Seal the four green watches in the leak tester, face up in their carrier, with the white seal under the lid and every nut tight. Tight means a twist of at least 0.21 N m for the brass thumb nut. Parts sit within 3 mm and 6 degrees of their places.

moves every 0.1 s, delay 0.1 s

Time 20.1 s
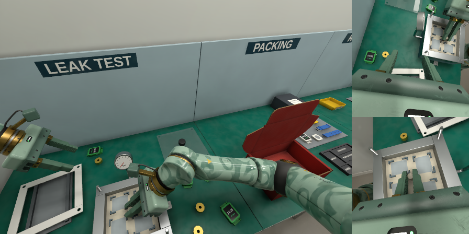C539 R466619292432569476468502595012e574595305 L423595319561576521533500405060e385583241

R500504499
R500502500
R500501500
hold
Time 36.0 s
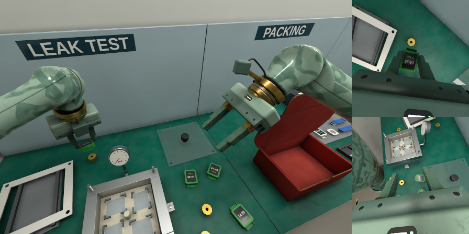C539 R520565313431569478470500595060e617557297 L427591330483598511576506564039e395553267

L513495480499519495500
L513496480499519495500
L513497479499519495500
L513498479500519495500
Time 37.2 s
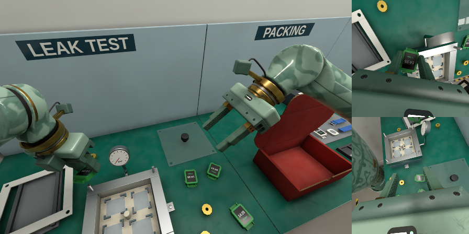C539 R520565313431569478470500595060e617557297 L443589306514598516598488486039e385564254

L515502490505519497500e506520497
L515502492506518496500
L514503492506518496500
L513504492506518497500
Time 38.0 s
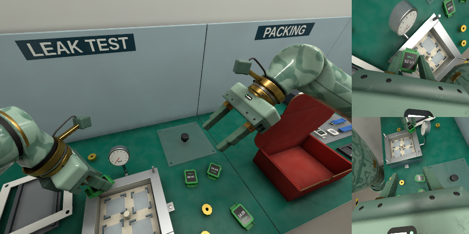C539 R520564312431569478470500595060e617557297 L454592299532593519576487436039e390580250

L510507492507518497500e512524489
L509507492508518497500e513524488
L509507491508518497500e512522488
L508507491507516497500
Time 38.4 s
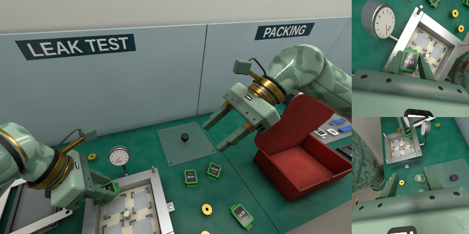C539 R520565312431569478470500595060e617557297 L459595296541589519555492417039e395590245

L507506493506513498500
L505504494504510499500
L504503496503507499500
hold
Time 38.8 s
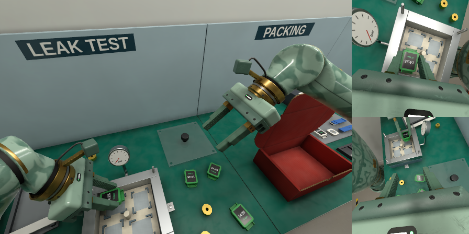C539 R520564312431569478470500595060e617557297 L461597293547586518538498407039e398596241

hold
L500499499500500500500
hold
L500501500
L499507501502500503500
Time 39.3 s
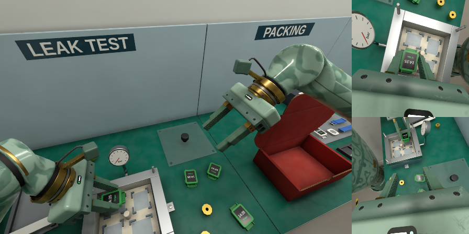C539 R520564312431569478470500595060e617557297 L462598292549586517535499406039e399597241

L499513501504501507500
L500513500506501509500
L501509499506500509500
L501506499
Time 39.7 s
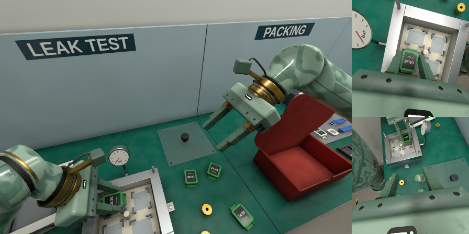C539 R520564312431569478470500595060e617557297 L462602293542588521534507406039e401599239

L500505500
L500504500500500500500
L500502499
L501501499e504504499
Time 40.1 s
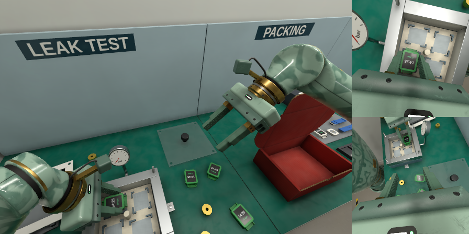C539 R520564312431569478470500595060e617557297 L462605293538590524534511406039e402600239

L502500499
L501501500497500496500
L500501501495500492500
L499502501494500491500
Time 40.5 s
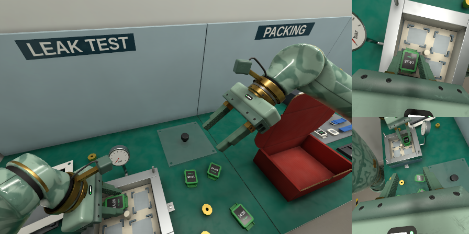C539 R520564312431569478470500595060e617557297 L462605293539589523534509406039e403601238

L499502500495500492500
hold
hold
hold
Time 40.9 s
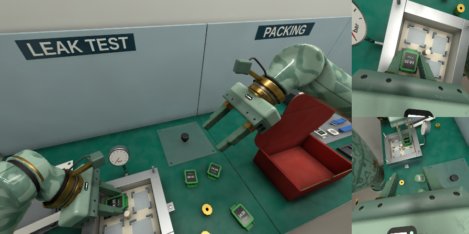C539 R520564312431569478470500595060e617557297 L462606293549586517534499406039e404603236

L500499500500500500510
L500499500500500500504
hold
hold
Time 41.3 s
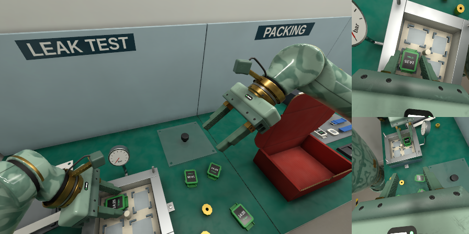C539 R520564312431569478470500595060e617557297 L462606293549586517534499406042e403603236

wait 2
L500497500
L500492499
L500486499
L500481499
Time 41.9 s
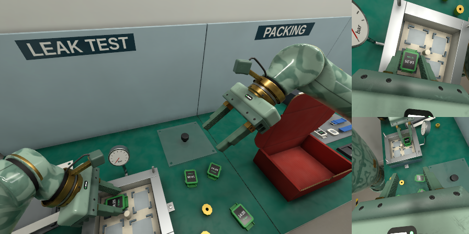C539 R520564312431569478470500595060e617557297 L462605293549586517534499406043e403602237

L500479500
L500478500
L497481501500498500500e493487510
L491487505500493501500
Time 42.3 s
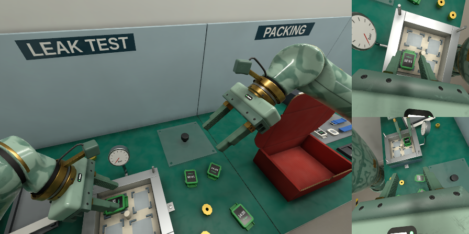C539 R520564312431569478470500595060e617557297 L462596293549586517534499406043e398595242

L484491510500488502500
L480491515501484503500
L478490518501482503500
L479490519502481502500
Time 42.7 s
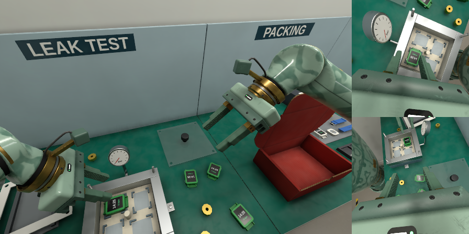C539 R520564312431569478470500595060e617557297 L456592297543587524548500413043e394590244

L480491520502481501500
L481491520503481501500e498495503
L482492520503481501500e500496504
L484492519503481500500e500496505
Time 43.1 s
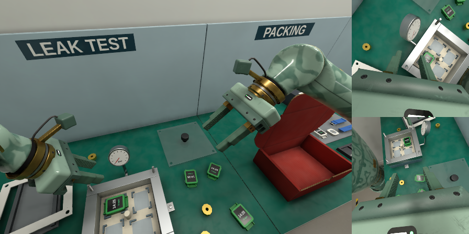C539 R520564312431569478470500595060e617557297 L447588306533587537570504429043e391587245

L486492519503481500500e501496506
L488492520504481499500
L489492520504481499500
L490493520504482498500
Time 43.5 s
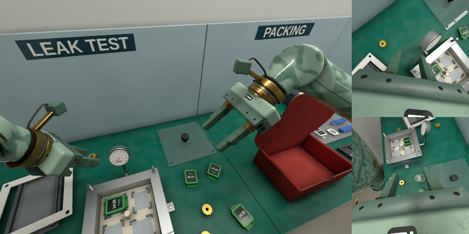C539 R520564312431569478470500595060e617557297 L441585314521585548587506451043e392585247

L491493520504482498500
L491494520504482498500
L492493519504482498500
L493493519504482497500e510501511
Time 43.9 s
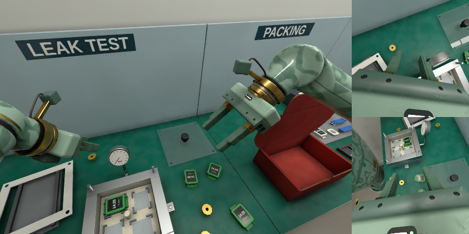C539 R520564312431569478470500595060e617557297 L437582322510582557597505476043e394584251

L493494518505483497500
L494495515504485497500
L495495511503489498500
L497496508502492499500
